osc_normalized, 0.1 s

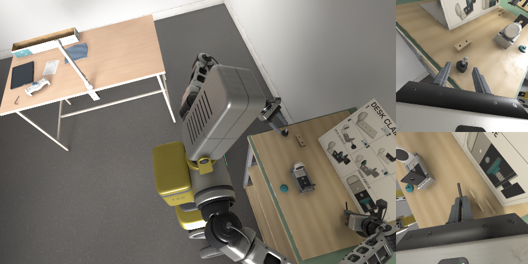R 544 -228 81, 3 52 -85, 94 -32 -16, 5. L 457 224 54, 50 -64 -58, -79 -61 0, 50. Base. Camera 42 -331 1106, 0 52 -86, 97 -20 -11

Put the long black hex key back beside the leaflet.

[0.049, -0.017, -0.063, -0.042, -0.052, 0.151, 1.00, 0.001, -0.002, 0.000, 0.000, 0.000, 0.000, 0.08, 0.000, 0.000, 0.000]
